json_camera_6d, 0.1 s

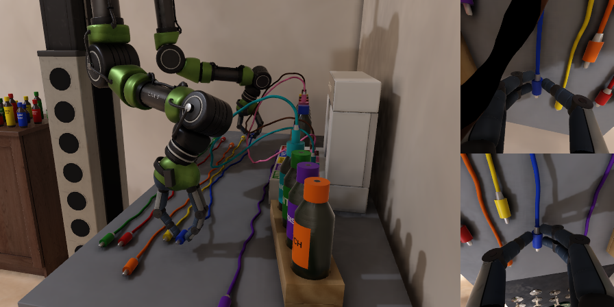R -92 152 702, 9 98 17, 98 -5 -21, 11, tips 0 -15 145, 12 12 146, -12 14 147. L 89 -78 1456, 18 92 34, -95 8 29, 11, tips 0 15 144, 12 -12 146, -12 -14 146. Base. Camera 396, 0 -96 -29
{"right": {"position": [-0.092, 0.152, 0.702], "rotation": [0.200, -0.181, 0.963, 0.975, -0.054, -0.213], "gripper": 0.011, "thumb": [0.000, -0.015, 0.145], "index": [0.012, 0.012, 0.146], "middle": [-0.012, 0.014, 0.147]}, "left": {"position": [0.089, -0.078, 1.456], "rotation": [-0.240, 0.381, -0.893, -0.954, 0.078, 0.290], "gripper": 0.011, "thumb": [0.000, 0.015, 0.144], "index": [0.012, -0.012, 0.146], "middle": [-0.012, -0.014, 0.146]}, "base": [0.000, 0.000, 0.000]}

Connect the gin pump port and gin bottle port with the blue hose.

{"right": {"position": [-0.091, 0.149, 0.703], "rotation": [0.202, -0.186, 0.962, 0.974, -0.061, -0.216], "gripper": 0.000, "thumb": [0.000, -0.004, 0.141], "index": [0.012, 0.004, 0.144], "middle": [-0.012, 0.004, 0.143]}, "left": {"position": [0.089, -0.081, 1.453], "rotation": [-0.238, 0.383, -0.893, -0.952, 0.092, 0.293], "gripper": 0.000, "thumb": [0.000, 0.005, 0.140], "index": [0.012, -0.005, 0.143], "middle": [-0.012, -0.006, 0.143]}, "base": [0.000, 0.000, 0.000]}
